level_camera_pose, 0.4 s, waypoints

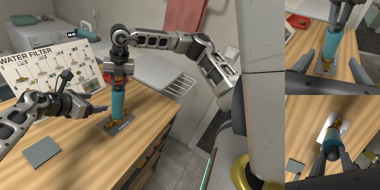R -54 373 499, 0 100 -1, 100 0 9, 31. L -123 382 407, 53 50 69, 80 0 -61, 80. Base. Camera 584, 8 63 78, 99 -13 0
R487593375500600499600500509031 L469596352553550569580500439080 B500500500

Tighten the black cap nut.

R487593375500600499564499423000 L469596352553550569579500439080
